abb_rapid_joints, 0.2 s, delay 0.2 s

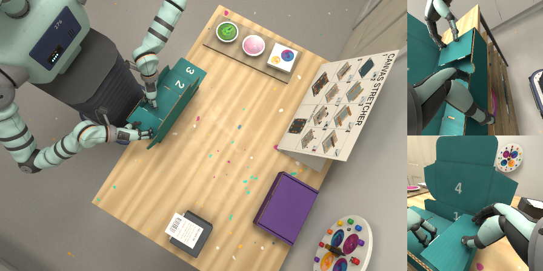R joints 18 36 -23 132 51 -74 83, 429 -86 934, 9 64 -76, 99 1 13, 39, tips 15 15 104, 18 67 106, 4 67 105. L joints 88 50 -97 124 70 -58 68, 369 50 875, -12 16 -98, -59 79 20, 81, tips 13 8 103, 18 -89 104, 3 -92 105. Torso joints 253. Base. Camera 726 -166 1902, -9 17 -98, 86 50 1
T_ROB_R: MoveAbsJ [18.5,35.5,-23.3,131.6,51.3,-74.2,82.8], vmax, fine, tool0;
T_ROB_R: g_MoveTo 39.4;
T_ROB_R: Set_thumb [15.1,15.3,104.4];
T_ROB_R: Set_index [17.5,67.2,105.6];
T_ROB_R: Set_middle [4.0,67.4,105.0];
T_ROB_L: MoveAbsJ [87.9,50.0,-96.6,124.1,70.5,-58.2,68.2], vmax, fine, tool0;
T_ROB_L: g_MoveTo 80.6;
T_ROB_L: Set_thumb [12.7,8.3,103.0];
T_ROB_L: Set_index [17.9,-89.1,104.2];
T_ROB_L: Set_middle [3.2,-92.2,104.5];
Set_torso [252.6];
Set_base [0.0,0.0,0.0];

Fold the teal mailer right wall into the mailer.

T_ROB_R: MoveAbsJ [40.7,46.5,-31.7,117.4,88.2,-84.9,54.9], vmax, fine, tool0;
T_ROB_R: g_MoveTo 44.4;
T_ROB_R: Set_thumb [12.4,11.4,104.4];
T_ROB_R: Set_index [17.6,67.0,105.6];
T_ROB_R: Set_middle [3.5,67.7,105.5];
T_ROB_L: MoveAbsJ [88.2,49.4,-97.1,123.4,71.9,-58.4,67.6], vmax, fine, tool0;
T_ROB_L: g_MoveTo 69.9;
T_ROB_L: Set_thumb [13.8,4.7,104.0];
T_ROB_L: Set_index [18.1,-88.9,104.6];
T_ROB_L: Set_middle [3.3,-85.3,106.6];
Set_torso [251.4];
Set_base [0.0,0.1,0.0];
